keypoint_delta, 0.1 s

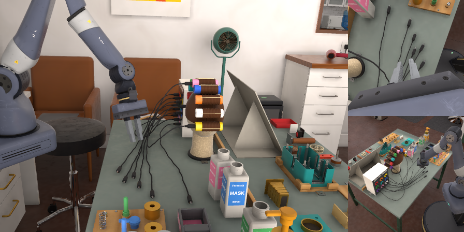R -112 422 1000, 24 92 -31, -78 0 -62, 19. Base. Camera 545, 1 32 95, 100 -4 0

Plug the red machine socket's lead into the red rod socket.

R481520503491501486484501496 B500500500
